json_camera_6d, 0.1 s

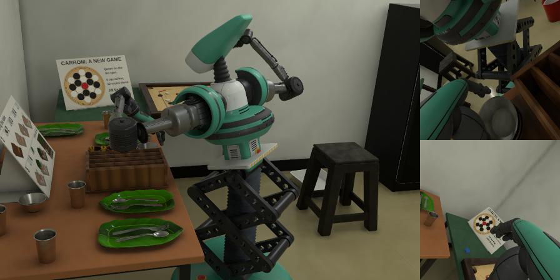R -11 -390 2279, -48 74 47, -81 -58 11, 96, tips 15 -12 123, 21 106 124, 4 106 125, -13 107 122, -28 104 102. L -255 11 1934, -5 93 36, -97 4 -24, 96, tips 16 12 123, 24 -104 125, 6 -106 125, -10 -40 66, -22 -39 58. Base. Camera 816, 4 -93 -36
{"right": {"position": [-0.011, -0.390, 2.279], "rotation": [-0.354, 0.327, -0.876, -0.806, -0.583, 0.108], "gripper": 0.096, "thumb": [0.015, -0.012, 0.123], "index": [0.021, 0.106, 0.124], "middle": [0.004, 0.106, 0.125], "ring": [-0.013, 0.107, 0.122], "little": [-0.028, 0.104, 0.102]}, "left": {"position": [-0.255, 0.011, 1.934], "rotation": [0.234, 0.365, -0.901, -0.971, 0.036, -0.237], "gripper": 0.096, "thumb": [0.016, 0.012, 0.123], "index": [0.024, -0.104, 0.125], "middle": [0.006, -0.106, 0.125], "ring": [-0.010, -0.040, 0.066], "little": [-0.022, -0.039, 0.058]}, "base": [0.000, 0.000, 0.000]}

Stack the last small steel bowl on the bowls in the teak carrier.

{"right": {"position": [-0.011, -0.390, 2.279], "rotation": [-0.354, 0.327, -0.876, -0.805, -0.583, 0.108], "gripper": 0.096, "thumb": [0.015, -0.012, 0.123], "index": [0.021, 0.106, 0.124], "middle": [0.004, 0.106, 0.125], "ring": [-0.013, 0.107, 0.122], "little": [-0.028, 0.104, 0.102]}, "left": {"position": [-0.253, -0.009, 1.926], "rotation": [0.233, 0.364, -0.902, -0.971, 0.036, -0.237], "gripper": 0.096, "thumb": [0.015, 0.012, 0.123], "index": [0.024, -0.106, 0.125], "middle": [0.006, -0.107, 0.125], "ring": [-0.010, -0.040, 0.065], "little": [-0.022, -0.040, 0.058]}, "base": [0.000, 0.000, 0.000]}
